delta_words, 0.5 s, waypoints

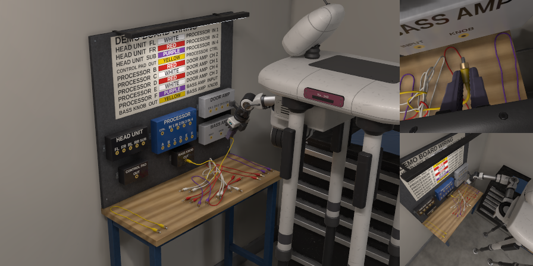R 144 954 2319, -35 88 33, 70 1 71, 11. Camera 1117, 0 38 93, 100 0 0

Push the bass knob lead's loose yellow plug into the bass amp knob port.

R left 16 away 26 tipaway 0 close 11
